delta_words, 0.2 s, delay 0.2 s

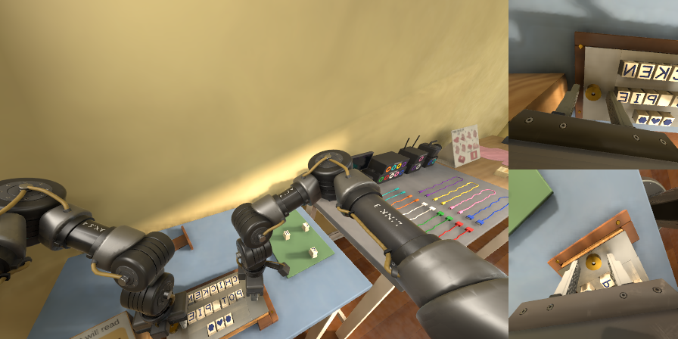R -1 609 258, 0 100 0, 5 0 -100, 50. L -224 610 161, -3 100 -1, 97 3 25, 50. Base. Camera 666, 0 54 84, 100 0 0

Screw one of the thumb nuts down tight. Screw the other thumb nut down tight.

R up 19 near 1 tipaway 0 L left 1 up 20 away 1 tipaway 0 B500500500
